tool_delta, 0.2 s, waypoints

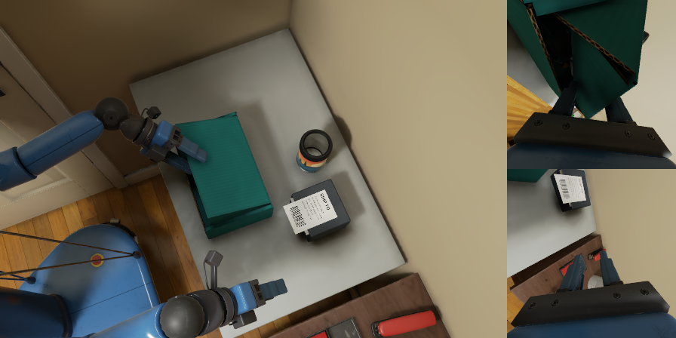R 44 1038 82, 72 64 26, 60 -77 22, 32. L -135 1149 392, 79 52 -33, 60 -77 23, 52. Base. Camera 1301, 0 95 31, 100 0 0

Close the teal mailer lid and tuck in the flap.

R500500500 L496493492509498495499 B500500500
